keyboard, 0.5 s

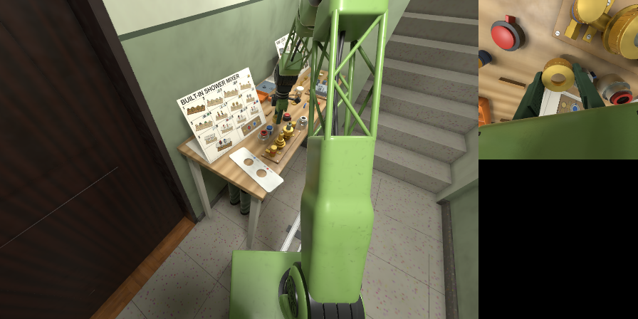R 204 594 798, 0 100 0, 3 0 -100, 50. Camera 641, 0 76 66, 100 0 0

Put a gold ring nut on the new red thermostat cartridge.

> a30 r75 s103 q39 x10
